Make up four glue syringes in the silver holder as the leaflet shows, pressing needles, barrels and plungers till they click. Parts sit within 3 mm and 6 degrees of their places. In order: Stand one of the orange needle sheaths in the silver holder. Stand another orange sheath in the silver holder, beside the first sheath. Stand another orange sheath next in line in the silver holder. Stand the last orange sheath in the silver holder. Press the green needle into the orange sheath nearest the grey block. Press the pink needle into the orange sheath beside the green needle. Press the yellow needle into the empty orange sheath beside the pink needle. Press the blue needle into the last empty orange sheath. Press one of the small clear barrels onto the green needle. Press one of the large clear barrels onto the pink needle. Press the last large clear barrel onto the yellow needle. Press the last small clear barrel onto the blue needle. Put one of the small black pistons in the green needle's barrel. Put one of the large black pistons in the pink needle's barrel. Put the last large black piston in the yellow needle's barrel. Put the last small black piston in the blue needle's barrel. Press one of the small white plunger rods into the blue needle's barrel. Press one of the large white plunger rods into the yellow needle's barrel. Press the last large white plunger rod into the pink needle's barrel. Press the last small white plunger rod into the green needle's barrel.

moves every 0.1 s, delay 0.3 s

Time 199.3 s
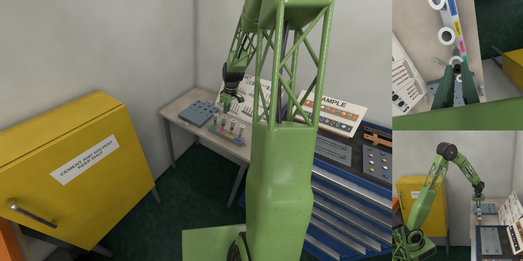C544 R548642428500600501439501421013e546490353 E495544

R530521480
R518523489
R508518495
R502511498
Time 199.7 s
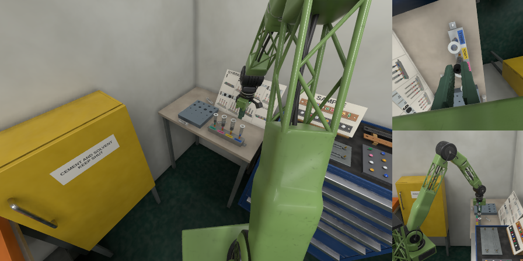C544 R565647416499600500439500421013e556488350 E495544

R500506499
R500502500
hold
hold
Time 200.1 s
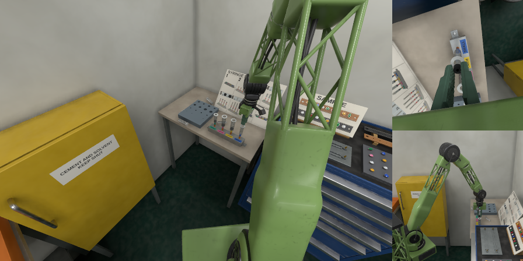C544 R566651415500600500439500421013e557491354 E495544

hold
R500504500
R500509501
R500511501
R499509501
